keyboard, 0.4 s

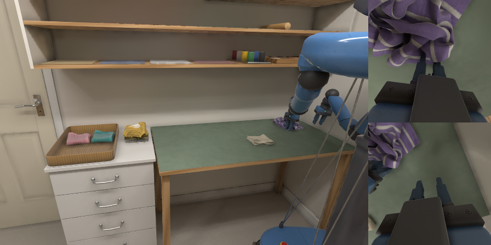R 968 521 1397, -5 97 24, 99 8 -14, 32. L 815 607 1476, -2 100 3, 49 3 -87, 20. Base. Camera 620, 1 36 93, 100 -2 0

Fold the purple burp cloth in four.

L> a2 w4 x8
